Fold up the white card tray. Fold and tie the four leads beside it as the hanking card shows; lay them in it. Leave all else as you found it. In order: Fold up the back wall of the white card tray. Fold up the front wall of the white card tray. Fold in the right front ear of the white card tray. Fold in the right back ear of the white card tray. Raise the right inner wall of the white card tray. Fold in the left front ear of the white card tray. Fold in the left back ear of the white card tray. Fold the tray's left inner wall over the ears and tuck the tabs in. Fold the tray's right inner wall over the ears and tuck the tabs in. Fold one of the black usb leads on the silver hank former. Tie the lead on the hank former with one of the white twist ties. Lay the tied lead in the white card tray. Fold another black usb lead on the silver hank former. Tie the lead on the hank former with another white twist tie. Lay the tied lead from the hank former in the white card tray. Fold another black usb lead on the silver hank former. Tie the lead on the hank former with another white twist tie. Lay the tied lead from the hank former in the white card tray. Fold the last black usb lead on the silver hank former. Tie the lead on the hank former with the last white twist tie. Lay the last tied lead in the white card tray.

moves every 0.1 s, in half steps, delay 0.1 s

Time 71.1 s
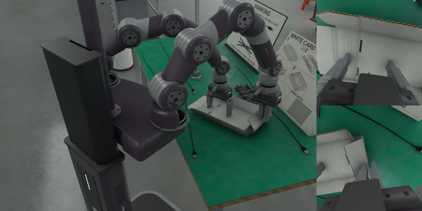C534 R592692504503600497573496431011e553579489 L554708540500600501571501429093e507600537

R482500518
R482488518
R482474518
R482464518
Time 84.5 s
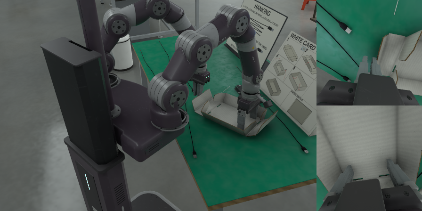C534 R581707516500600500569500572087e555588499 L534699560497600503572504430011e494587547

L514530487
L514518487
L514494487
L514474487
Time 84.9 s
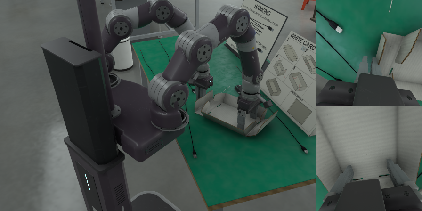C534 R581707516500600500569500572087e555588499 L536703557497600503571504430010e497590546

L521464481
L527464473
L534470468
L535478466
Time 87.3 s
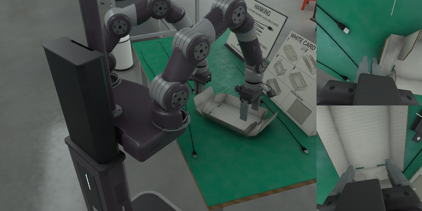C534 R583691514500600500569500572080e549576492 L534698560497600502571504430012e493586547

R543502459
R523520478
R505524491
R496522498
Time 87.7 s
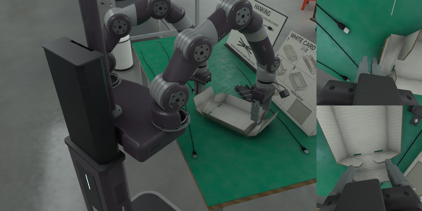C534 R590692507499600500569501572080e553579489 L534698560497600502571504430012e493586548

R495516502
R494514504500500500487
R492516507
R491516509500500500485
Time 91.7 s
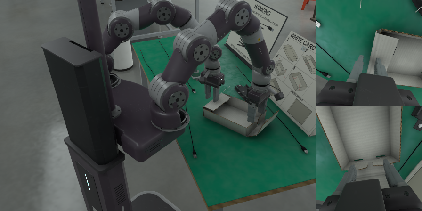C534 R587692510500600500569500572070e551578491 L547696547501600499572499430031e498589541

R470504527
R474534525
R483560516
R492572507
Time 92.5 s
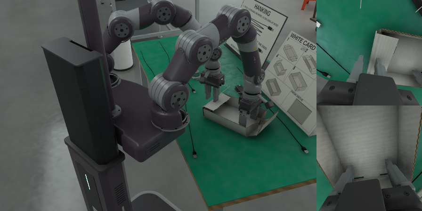C534 R581707515500600500569500572079e555588498 L547696547501600499572499430031e498589541

R497522501 L499514497481502484500
L504510493465502468497
L511508488461500462500
L517504484466498465508
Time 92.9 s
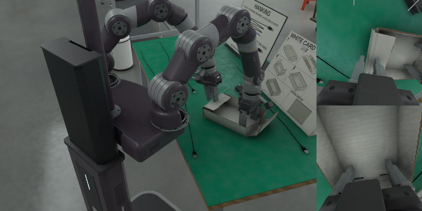C534 R581707515501600500569500572079e555588498 L548696545520596479568471433026e494588547

L518504487486500484500
L512504490504500505507
L505508494520500522500
L500512500529500531500
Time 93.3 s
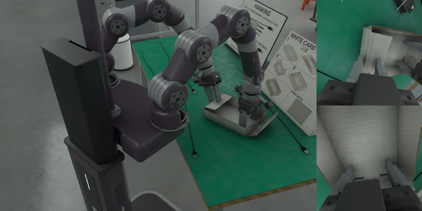C534 R581707515501600500569500572079e555588498 L551697543519596481569473432033e495588546

L495514504531500532500
L494516508530500529500
L492520512522500523500
L492522512513500514503
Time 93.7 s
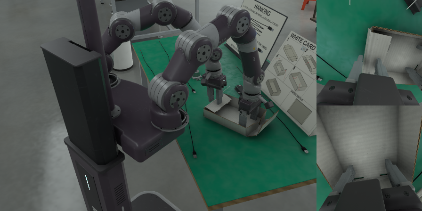C534 R581707515500600500569500572079e555588498 L550698544503600497571496430033e500591540

L494522508
L495526506503500504500
L495528504
L498526504502500501492
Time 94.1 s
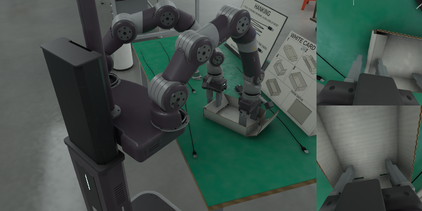C534 R581707515500600500569500572079e555588498 L549702545500600500571500430037e502594540

L499514502
L498502504500500500492
L499494502
L498490504501500503492
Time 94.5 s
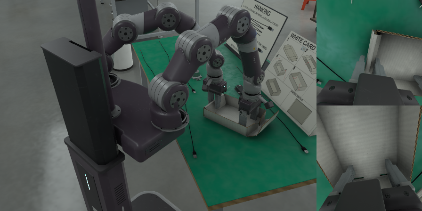C534 R581707515500600500569500572079e555588498 L549703544501600499572499430024e502594540

L498488504
L497490505
L498492504
L498496504500500500492
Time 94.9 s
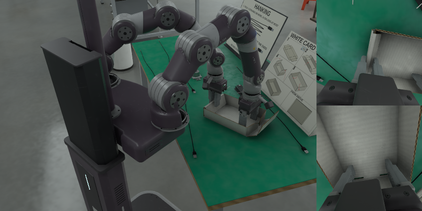C534 R581707515500600500569500572079e555588498 L550701544500600500572500430018e502593539

L498498504
L498496504
L498498504501502503494
hold
L498506504
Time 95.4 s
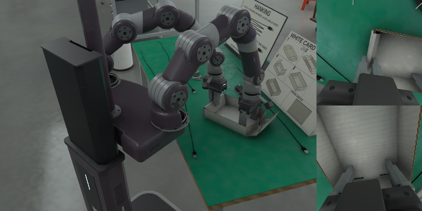C534 R581707515500600500569500572079e555588498 L549701544501600499571499430014e502593540

L498514504
L498522504
L498530504
L498536504
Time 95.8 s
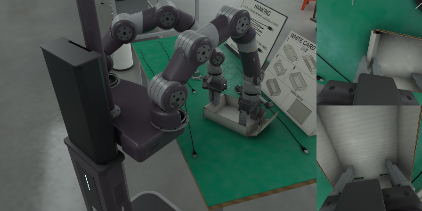C534 R581707515501600500569500572079e555588498 L550701544501600499571499430015e502593540

L498538504
L496536503
hold
hold
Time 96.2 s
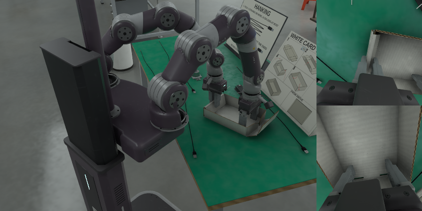C534 R581707515501600500569500572079e555589498 L550702544502600499571498430016e502594540

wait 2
L495532504
hold
L494534504
hold
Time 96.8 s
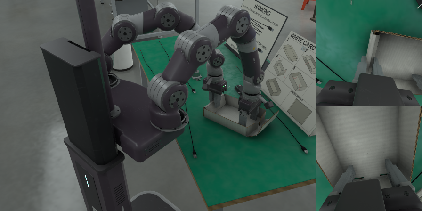C534 R581707515501600500569500572079e555589498 L550703544502600499571498430017e502595540

hold
L494532504
L494534504
hold
L494536504
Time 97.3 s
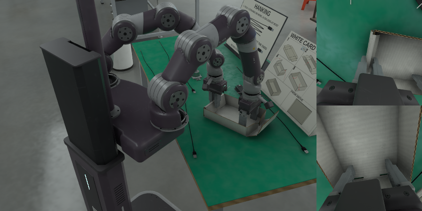C534 R581707515501600500569500572079e555589498 L550703544502600499571498430016e503595540

hold
hold
L494518504
L494504504503500504510
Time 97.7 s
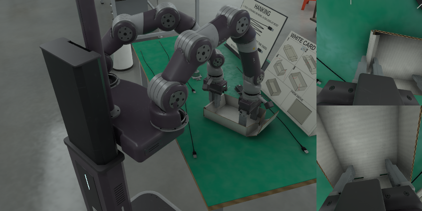C534 R581707515500600500569500572079e555588498 L550703544501600499571498430017e502595540

L494498504
hold
L496496503
L498494504
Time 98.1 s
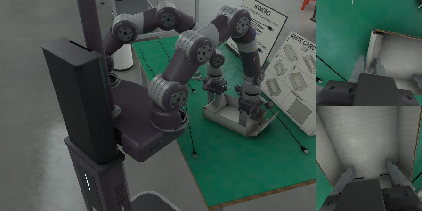C534 R581707515500600500569500572079e555588498 L549702544500600500571500430027e502594539

L499494502499500502492
hold
hold
hold
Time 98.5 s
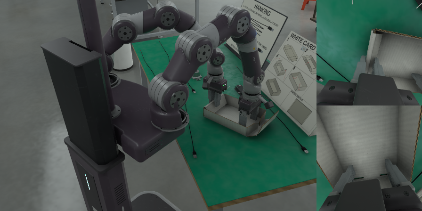C534 R581707515500600500569500572079e555588498 L549701544500600499572499430020e502593540

L498502504502500501492
hold
L498500504500500500494
hold
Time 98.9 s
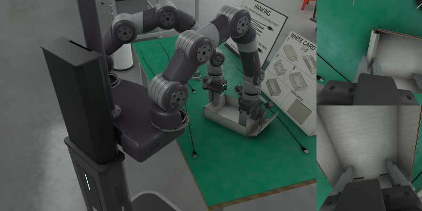C534 R581707515500600500569500572079e555588498 L549701544500600499572499430014e502593540

L498500504501500503494
L498498504
hold
hold
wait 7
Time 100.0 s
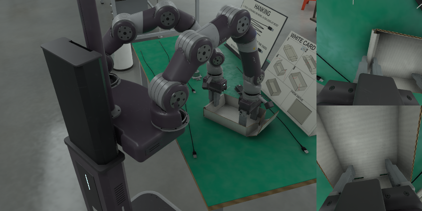C534 R581707515500600500569500572079e555588498 L549701544500600499572499430014e502593540

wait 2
L499498502503502504510
L499500502506502505522
L499508502507500508500
L499520502507500508513
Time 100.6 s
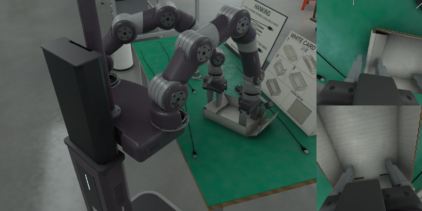C534 R581707515500600500569500572079e555588498 L549702544497600503571504430048e502594539

L501524503507500508500
L501524503507500508500
L499516502
hold
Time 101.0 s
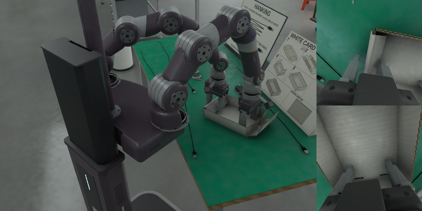C534 R581707515500600500569500572079e555588498 L549705544493600506571509430049e505599537

hold
hold
L501500503500500500460
L501500503500500500460
L501500503502500501460
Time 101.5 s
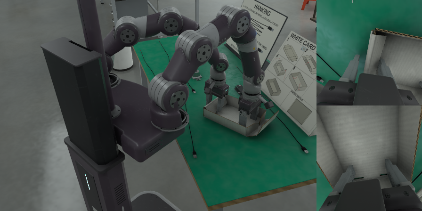C534 R581707515500600500569500572079e555588498 L549706544493600506571509430026e505598537

L499502502502500501490
L504502497502500501493
L502502501502500501493
L501502503500500500493
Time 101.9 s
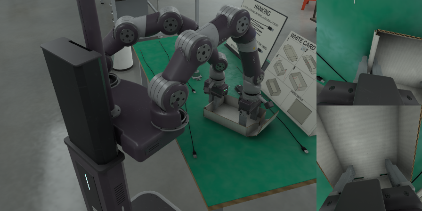C534 R581707515501600500569500572079e555588498 L549705545493600506571509430013e505598538

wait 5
L499504502
L499508502
L499512502
L501516503
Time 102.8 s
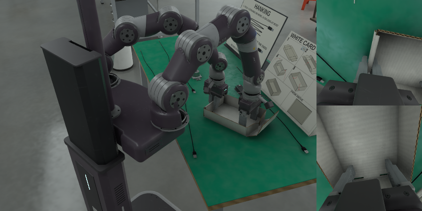C534 R581707515501600500569500572079e555588498 L549705545494600506571508430013e505598538

L501520503
L501522503
hold
L499522502
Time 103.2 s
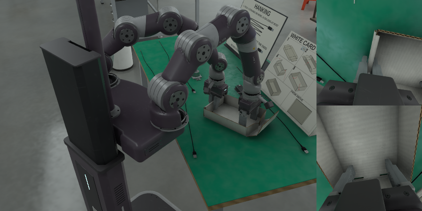C534 R581707515501600500569500572079e555589498 L549706545495600506571508430013e505598538

hold
hold
L499518502501500503510
L499510502499500502504
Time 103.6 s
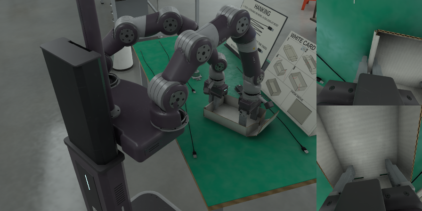C534 R581707515500600500569500572079e555588498 L548708545494600506571509430022e505599538

L504490502496500498500
L502476501494500495500
L502476501494500495500
L502480501494500495500
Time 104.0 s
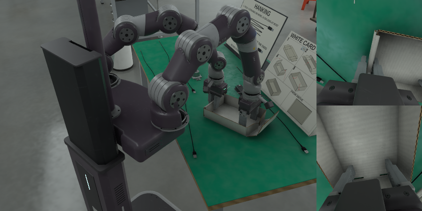C534 R581707515500600500569500572079e555588498 L548704545497600503571504430017e503596539

L504480500495500493500
L502488501496500495500
hold
hold
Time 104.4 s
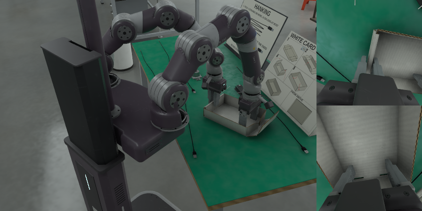C534 R581707515500600500569500572079e555588498 L549701545500600500572500430017e501593540

hold
L500500500500500500483
hold
hold
R498522499 L499502502
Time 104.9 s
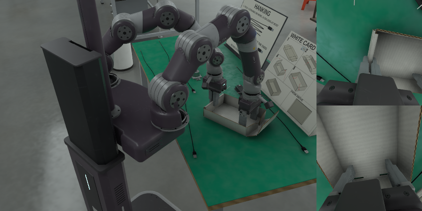C534 R581707515500600500569500572079e555588498 L549701545500600500572500430008e501593540

hold
hold
L498500504
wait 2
L500500500499500502506
L503500499
hold
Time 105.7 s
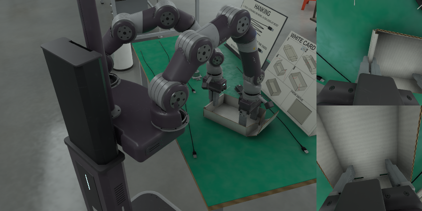C534 R581707515500600500569500572079e555588498 L549701545500600500572500430009e502593540

L503502499
L503506499
L503512499
L503520499
L503526499
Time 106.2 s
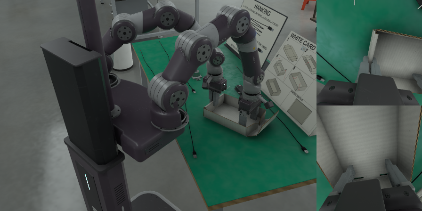C534 R581707515501600500569500572079e555588498 L549701545500600500572500430009e502594540

L501528498
L501528498500500500506
L501526498498500499504
hold
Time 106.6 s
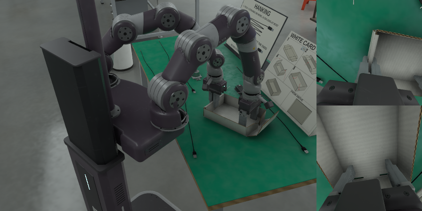C534 R581707515501600500569500572079e555589498 L549703545500600501572500430010e503595540

hold
hold
hold
R498458499499500502488 L500512500
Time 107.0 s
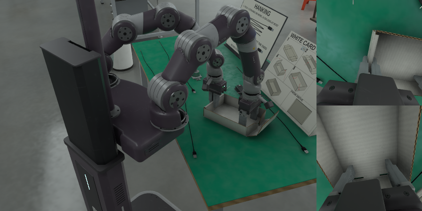C534 R581707515501600500569500572079e555589498 L549703545500600500572500430010e503595540

R501400498499502502476 L500502500499500502510
R512378495500518500500 L500500500499500502506
R515400483500538500488 L496500498500500500518
R520436474501566498500
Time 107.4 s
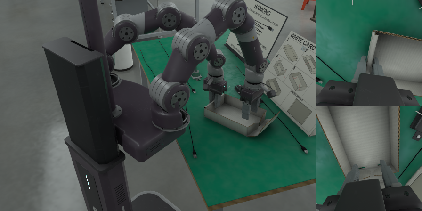C534 R584688513500600500578500563043e547575492 L550703545499600500572501430020e502595539

R524464472499588497489 L496498498500502500536
R530480468499600497500 L501504498503502504500
R535486466499602497489 L505508496508500506521
R536488465499602497500 L506510492508500506500
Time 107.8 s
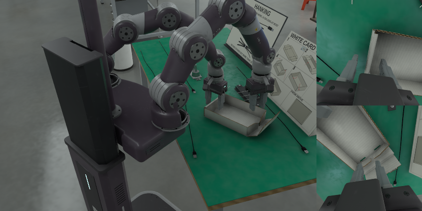C534 R589683508502600500600498509022e547573487 L550704544498600501571503430070e503596538

R534490464498602499491 L509512487504500505504
R536492460499594497500 L508514488
R543498455499582497500 L505518494
R557516442499550497500 L501522498
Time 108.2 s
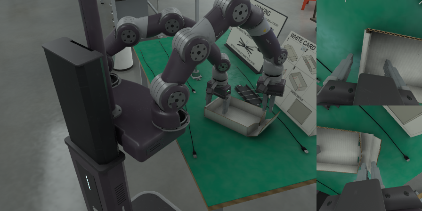C534 R599681499502600498578497437012e551574483 L552707542494600504571507430080e506600536

R565536434 L498526499
R542568457 L496522500
R509588491498500499500 L496522500
R476566526
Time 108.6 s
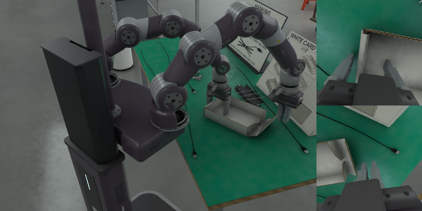C534 R607691490502600498572497431012e561585480 L552708542497600503571505430078e506601537

R458528543
R458502542
R467496530
R477488524
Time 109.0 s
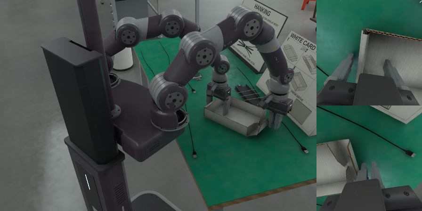C534 R600697497503600497572496431012e559584485 L552708542497600503571504430078e506601537

R477484522
R477482524
R477486524
R477490524
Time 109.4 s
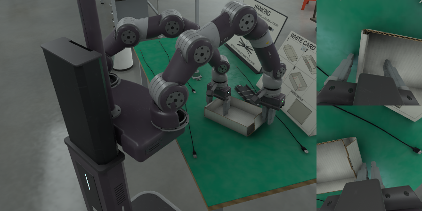C534 R595693502503600497572496431012e555581487 L552708542497600503571504430078e506601537

R477494522
R481498519
R486502513502500501512
R495508504504500505500
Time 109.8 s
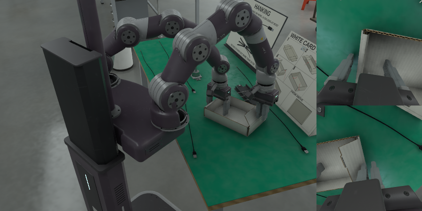C534 R591692506503600497572496431014e552579489 L552708542497600503571504430078e506601537

R503514499505498507505
R504520497
R501522498
R501520498
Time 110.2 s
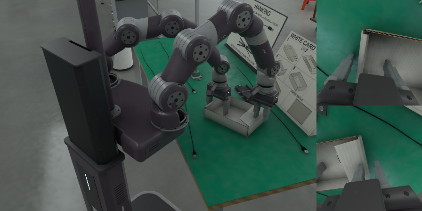C534 R591694506500600500573500431028e554581489 L552708542497600503571504430078e506601537

R501518498
hold
R501514498500500500503
hold
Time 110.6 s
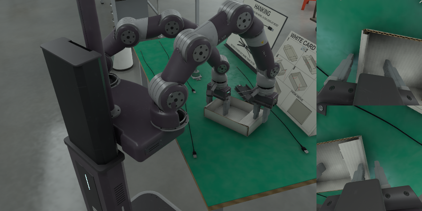C534 R591695506500600500573500431028e555582489 L552708542497600503571504430078e506601537

hold
R501512498497502501500
hold
hold
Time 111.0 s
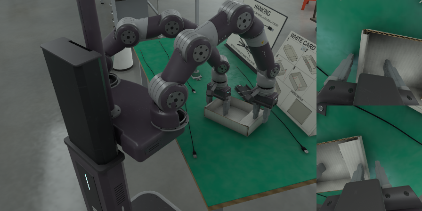C534 R591695506500600500572501431031e555582489 L552708542497600503571504430078e506601537

R498510499517500520497
R495508504535500538495
R486506513542500544500
R480504521537500537508
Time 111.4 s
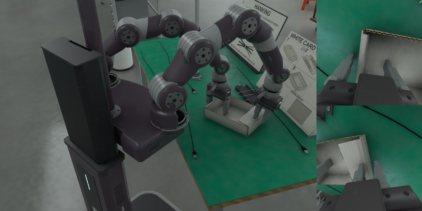C534 R589695507479596519569528434025e561586483 L553708542497600503571504430078e506601537

R483504520517500515500
R489504512496500494500
R495506504480500478500
R501508498470500471497
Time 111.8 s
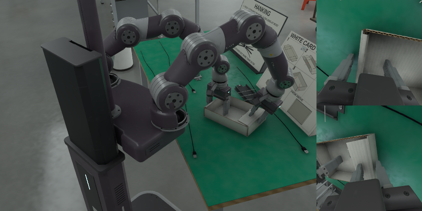C534 R586696510478595520569530434034e560586484 L552708542497600503571504430078e506601537

R505508494468500470500
R506508492472500472500
R508510493481500479503
R507514495488500487505
